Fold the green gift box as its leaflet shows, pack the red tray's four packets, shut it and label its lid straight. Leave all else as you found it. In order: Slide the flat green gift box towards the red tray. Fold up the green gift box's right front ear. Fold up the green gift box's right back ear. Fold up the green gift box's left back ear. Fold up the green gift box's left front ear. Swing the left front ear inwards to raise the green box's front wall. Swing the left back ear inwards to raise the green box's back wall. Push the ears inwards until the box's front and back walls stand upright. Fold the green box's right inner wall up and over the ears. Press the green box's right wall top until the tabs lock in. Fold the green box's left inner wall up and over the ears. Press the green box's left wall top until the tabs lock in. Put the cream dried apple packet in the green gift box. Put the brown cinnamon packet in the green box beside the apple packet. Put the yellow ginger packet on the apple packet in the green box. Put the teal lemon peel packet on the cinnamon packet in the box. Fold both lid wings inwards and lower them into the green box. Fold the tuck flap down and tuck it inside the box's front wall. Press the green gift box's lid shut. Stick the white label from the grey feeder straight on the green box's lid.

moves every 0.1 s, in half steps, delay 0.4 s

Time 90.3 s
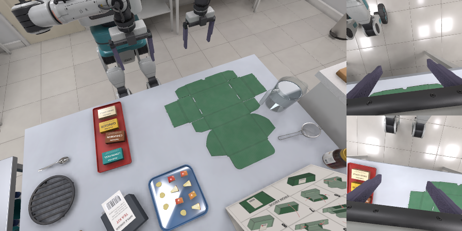C562 R454632382500600500593500536128e380575379 L526654439500600500593500536128e541599511

hold
R500494500 L500494500
R500482500e500482500 L500482500e500482500
R500466500e500464500 L500466500e500464500
R500454500e500454500 L500454500e500456500
R500446500e501454502 L500446500e499454498
R500450500e501456502 L500452500e500456500
R500460500e500460500 L500458500e500460500
R500462500e500460500 L500462500e500460500
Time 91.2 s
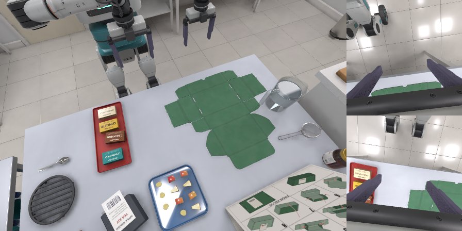C562 R454626382500600500593500536128e380571379 L526648439500600500593500536128e541595511

R500466500e499462498 L500466500e500460500
R500476500e498468497 L500476500e499466503
R500492500
hold
hold
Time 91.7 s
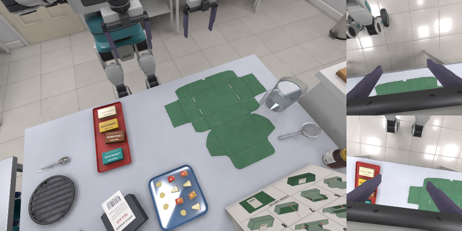C562 R454614381500600500593500536128e380559380 L526636439500600500593500536128e541584511

hold
hold
B502500503
B509500513
B520500529
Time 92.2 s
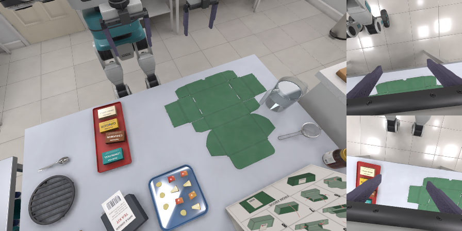C562 R454612381500600500593500536128e380555379 L526634439500600500593500536128e541579511

R503502498 L502502499 B531501545
B540502557
R503500501 L503502501 B545503564
B546503567
R501500502 L501500502 B544503565
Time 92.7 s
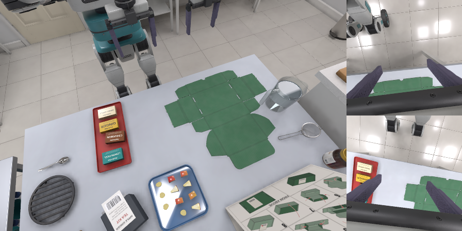C562 R462612380500600500591500541128e385555375 L530634441500600500591500541128e541579513

B540502558
B532501546
B521501531
R497498499 L497498499 B509501514
R496498500 L497498499
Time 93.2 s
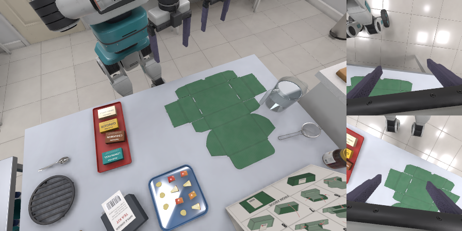C562 R496612375500600500579500562128e422555352 L547634451500600500579500562128e540580524

hold
hold
hold
hold
hold
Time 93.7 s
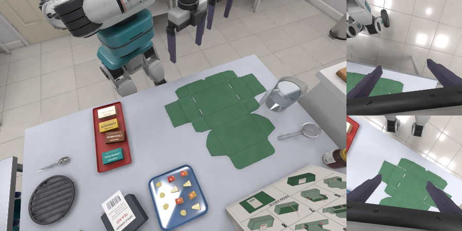C562 R507612375500600500574500568128e439555345 L552634455500600500574500568128e540580528

hold
R502502499
R508504498498502497500
R517508493498502492500
R525512488498504488500
R535516485497506483500
R545520481497506479500
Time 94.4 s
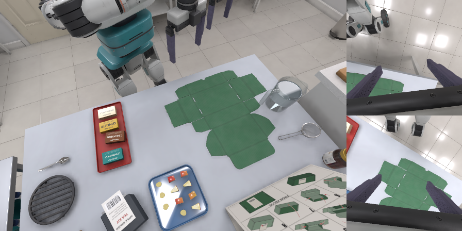C562 R507612375500600500574500568128e438555345 L552634455500600500574500568128e540579528

R553520479495506475500
R561520477495506471500e497526486
R567518476495506466500e492532482
R574514476496504461500e488534479
R578508479496502456500
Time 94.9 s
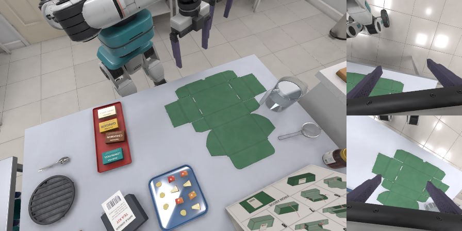C562 R515616372513599497576492565128e438558344 L552634455500600500574500568128e540579528

R581502484496498454500
R577494490498496453500
R574486501499492450500
R568478514500486447500
R559464526499478445500
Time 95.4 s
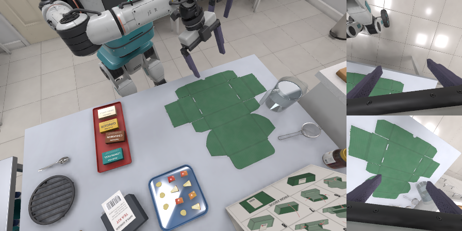C562 R534620365544589492572470562128e436566339 L552634455500600500574500568128e540580528

R546436529492472442500e475534480
R534404527480466440500e467514479
R518380527465462439500e466504480
R498372533454458439500e460502479
R476378546448456442500e461498481
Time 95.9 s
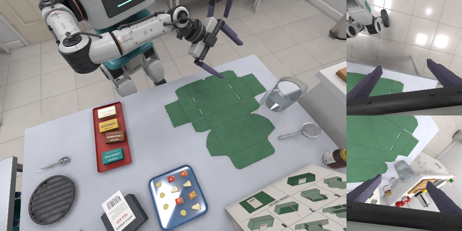C562 R553615367580559499544442569128e431577334 L552634455500600500574500568128e540580528

R454398561446454446500e462500482
R436426573441452449500e463502484
R418456579436450453500
R407486579433450460500
R398516572432450465500e458498487
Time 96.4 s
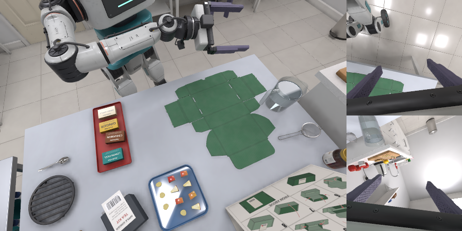C562 R555585376597512522484462591128e422578329 L552634455500600500574500568128e540580528

R396548560429450472500e462500490
R395574542425452478500e459504489
R395594518424456484500e460502491
R400610495425460490500e458498492
R405618471425464494500e463494496
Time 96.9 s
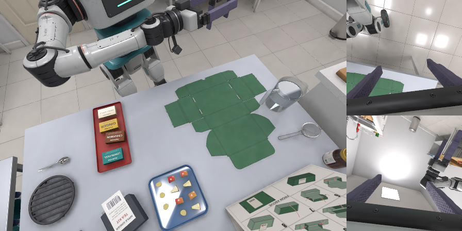C562 R532576397579501562441531574128e411577324 L552634455500600500574500568128e540579528

R413618448426466499500e463494496
R420612428429472504500e466498497
R426602411431476507500e468496497
R430590397434480510500e469494499
R435576390437484511500e472498500
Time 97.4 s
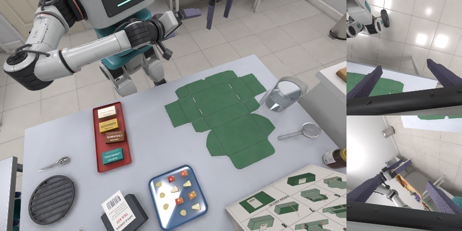C562 R505602399553542574430571509128e399577322 L552634455500600500574500568128e540579528

R440560387441490513500e472496500
R443546388445492513500e478498501
R447532392451494514500e479502500
R452520401455498514500e482496501
R458512411460500511500e485496502
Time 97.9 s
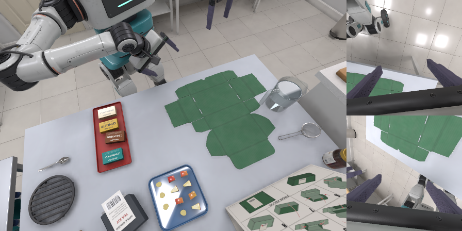C562 R484628375535583543431554452128e389577322 L552634455500600500574500568128e540580528

R464504421467500510500e487502501
R467500434471502510500
R471498445477502508500
R479496459482502505500
R487498473489502504500
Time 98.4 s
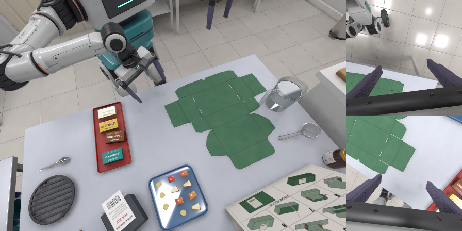C562 R470636346523597503429519433128e383577322 L552634455500600500574500568128e540580528

R492498486492502502500
R497500495497500502500
hold
hold
hold
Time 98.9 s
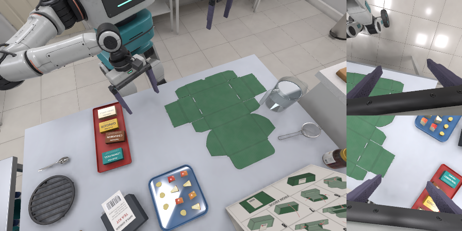C562 R463636333517597484427501432128e380576322 L552634455500600500574500568128e540579528

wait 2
L502500499499502498500
L508502493498506497500
L514502488496510493500
L521502481496514489500
L527502475494520485500
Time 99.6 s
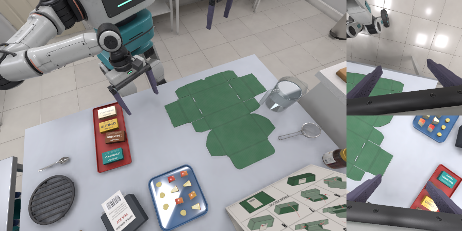C562 R463636332516597482427500432128e380576322 L552634455500600500574500567128e540579528

L532502468493528483500
L537500460492534477500
L545496454493538472500
L548492447494544469500
L550488439494550465500
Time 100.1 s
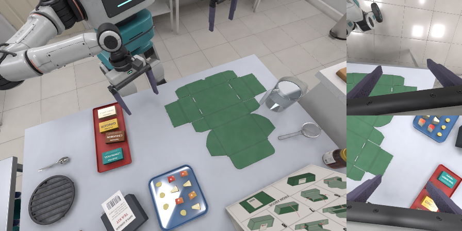C562 R463636332516597482427500432128e381576322 L558635450509599495582495557128e540579527

L548482431495556459500
L546472423496562454500e506486487
L542466416499568450500e506484487
L533458409502574443500e506486487
L518454402505578437500
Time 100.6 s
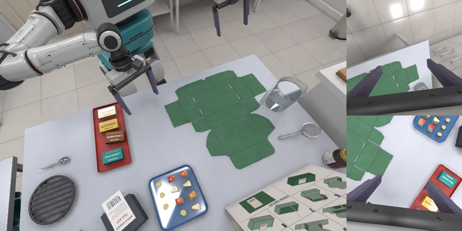C562 R463636332516597482427500432128e381576322 L570633436532593481594472520128e542576524

L503448397508582433500
L491440392505576433500
L493422387486554443500e512482472
L491408380466536462500e512472465
R500500500 L477406379461534472500e513472458
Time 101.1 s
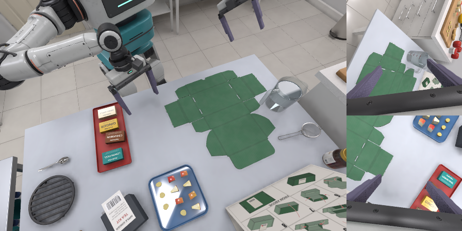C562 R463636332516597482427500432128e381576322 L579622411552571453560430462128e545572519

L452416384464540477500e512474456
L425432393470546480500e510474453
L403452403479552484500e508474454
L388476417489556485500e506476450
L379504433499556487500e505478449
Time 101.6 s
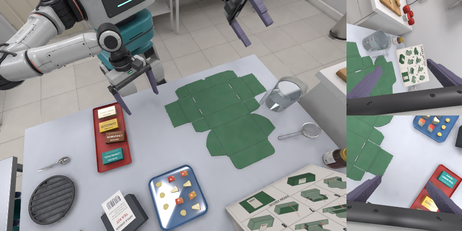C562 R463636332516597482427500432128e381576322 L574600380548535419505407463128e548566509

L378528448509554495500e504480447
L387548463519550501500e502480448
L399564480527544503500
L408576497536538507500e499486450
L423586514546532508500e498490453
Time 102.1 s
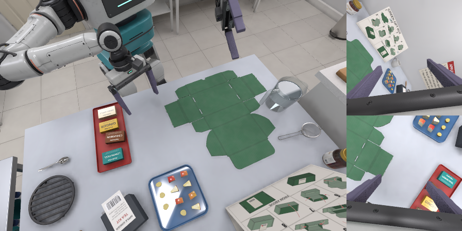C562 R463636332516597482427500432128e381576322 L546594357506521402477405478128e550559496

L447596528552524502500e496490454
L479588540549520488500e499498466
L513574550540522473500e502506483
L539564556534522462500e503508494
L555556556533520461500e502506496
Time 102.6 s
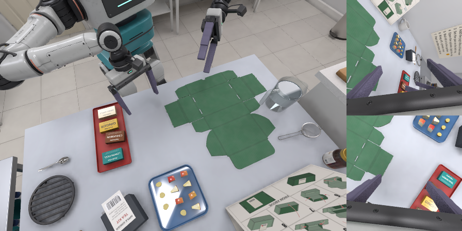C562 R463636332516597482427500432128e381576322 L521614355471550419471414458128e550554482

L566548555531514462500e501506495
L572540553530510464500e501506495
L574530550527508466500e501506495
L572522546526504469500e501506495
L569514544524502473500e501504495
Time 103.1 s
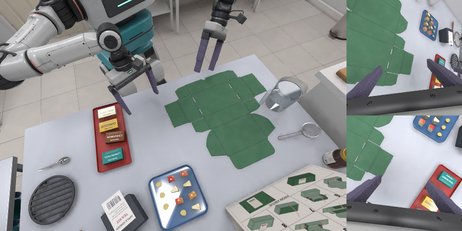C562 R463636332516597482427500432128e381576322 L529632369478582447441446440128e551555477

L564508539520500475500e501504495
L558502533517498477500e501502497
L549500529514498480500e501502497
L539498524513498486500e501502497
L529498518510498490500e500502496
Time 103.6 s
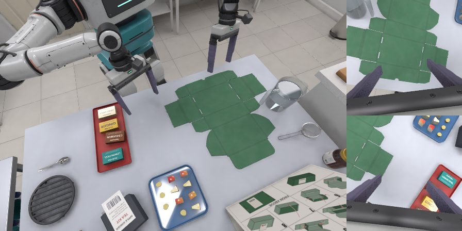C562 R463636332516597482427500432128e381576322 L548638382502595469427480435128e551557476

L518498511505498493500e500502496
L509498504
hold
L500502500502500499500
hold
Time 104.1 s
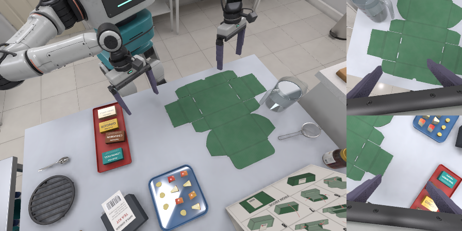C562 R463636332516597482427500432128e381576322 L559638389516597481427499432128e551558475

L500500500500500500500
R500506500500500500460 L501506497500502500462
R500520500500500500460 L500520488500506500500
R500540500500500500460 L502544476500514500500
R501560497 L507568464500520500500
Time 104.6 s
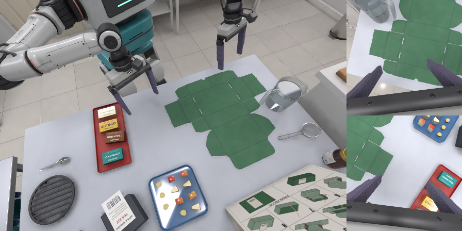C562 R463636332516597482427500432128e381576322 L560638389518597481427500432128e551558475

R502578496 L508588454500526500500
R502594496500500500460 L508602445498532501500
R503598498500500500460 L509608447497532499500
R503588498499500498460 L507608457499528498500e495562450
R502570499499500498460 L505594469499518498500e491548457
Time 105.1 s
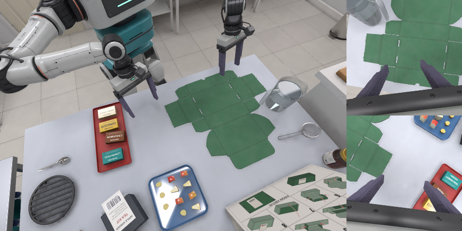C562 R463646332516597482427499432103e381579322 L561650383515597480419500441090e552563470

R499550498501500497460 L503572485499508498500e493538472
R500530500502500499460 L500550496
R499512498500500500472 L500536500
L500524500498500501500
R502502499 L501526502
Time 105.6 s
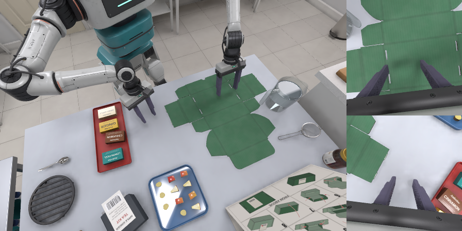C562 R464669332516597482427500432038e382589322 L562677372510597477408500461090e552578456

hold
hold
hold
hold
hold
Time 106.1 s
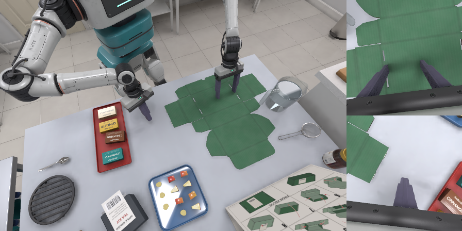C562 R464671332517597482427500432000e382591322 L562681371510596476408500462090e551582455

R503502498
hold
R503502498
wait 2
L489520497500496500500
L476516491500492500500
L461516483501488502500
L452516484503486501500
L446516482502484499500
L445516481500484500500
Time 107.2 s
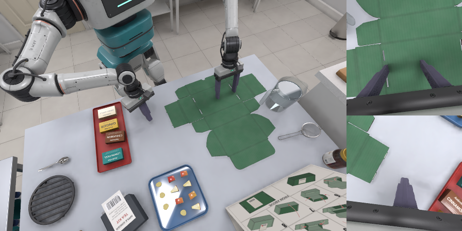C562 R464672331517597482427500432000e382592322 L562681371511596476408500460089e551582454

L440516479501484502500
L440516479503482501500
L440516479503482501500
L441516481501484502500
L443516482501484502500e474498459
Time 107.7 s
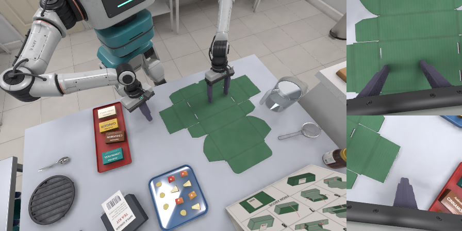C562 R464671331517597482427500432000e382592322 L550681366514596477414500449090e548581448

L448516481501486502500e473502458
L456516484501488502500
L465516488501490502500
L476516495
hold
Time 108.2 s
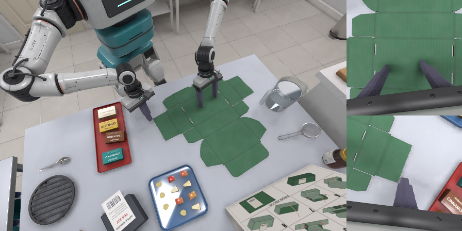C562 R464671331517597482427500432000e382591322 L537681360517596479423500436090e543579438

hold
hold
R508508514500506500500 L497500502
R517516534500512500500 L504488502500504500500
R526524557500518500500 L528484505500514500500
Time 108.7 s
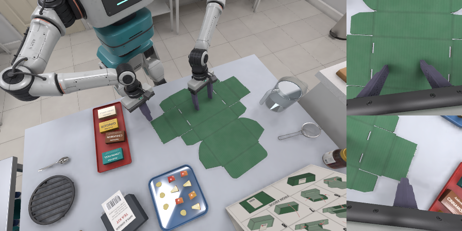C562 R464672331517597482427500432000e382591322 L532681358518596480427500432090e540579434

R531528570500522500500 L544488512501524502500
R530526564500520500500 L545504514501524502500
R521520545500516500500 L535516512500518500500
R514524524 L517524506500510500500
R510528510 L505526501
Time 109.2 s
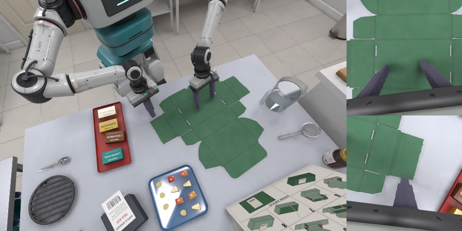C562 R468675340515597481420500440000e389594322 L535679359517596479422500438090e541578436

R515520510 L502524499
R521508513e525500504
R520498511504500495500
R515490505507500492500 L500524500
R511480503509498488500
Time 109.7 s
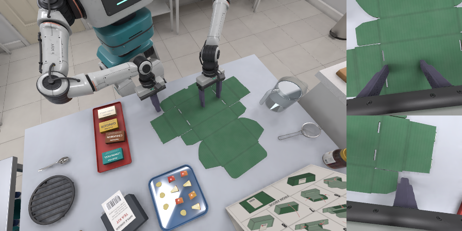C562 R473681349513597479415500448000e401600325 L541681361514596477415500447090e545580441

R512474505512498481500
R517470506513500479500
R521468509513500479500
R528468512511498480500
R534472515511498482500
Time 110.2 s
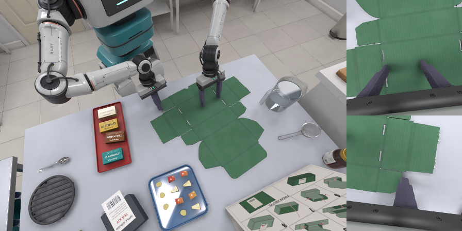C562 R475679351518597483415507448000e401599324 L541681361514596477415500447090e545581441

R546476524506500487500
R561486534 L498524504503500501500
R566498538500500500500e578508511
R566510538499500503500e582506515 L499524503
R559528535
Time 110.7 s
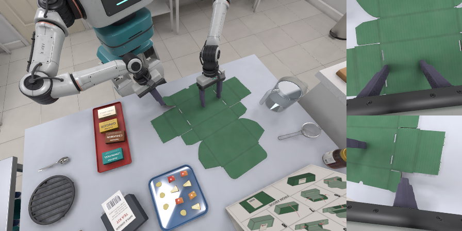C562 R480670354534594493418526449000e391598323 L541681360514596477415500448089e545581441

R551540528
R537544520
R523538512
R512524505
hold
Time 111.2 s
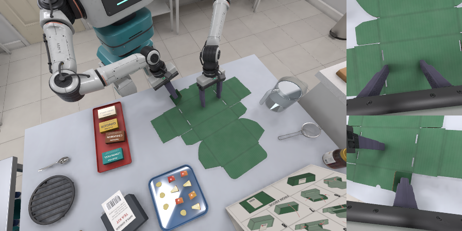C562 R497673364534594492418526450000e410601327 L541681360514596478415500448089e544581441

hold
R512490493500500500500
R521478481498502501500
R525472458495504503500
R524476438493504504500
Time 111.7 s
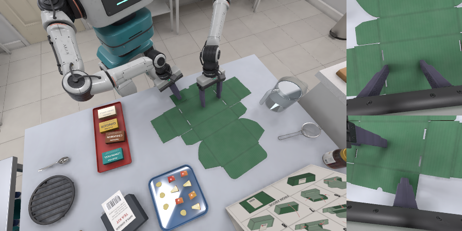C562 R500679366534594492418526449000e416605330 L541681360514596478415500448089e544581441

R517482421492502507500
R508490410491500508500
R494498402489500509500e487476489
R485502398489502509500e481478488
R483504397491502508500e482484489
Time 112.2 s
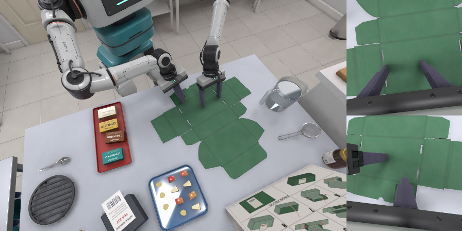C562 R505673356532594488416522450000e418602330 L541681360514596478415500448089e544581441

R484510399492500509500
R490516398491500508500
R495520399491500508500
R496522405492500507500
R498520416491500505500
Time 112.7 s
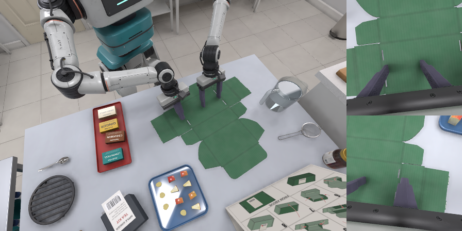C562 R503673330524595479414511449000e415596327 L541681360514596478415500448089e544581441

R500516436
R502514455497500502500
R506520478
R510528497498500501500
R517522509
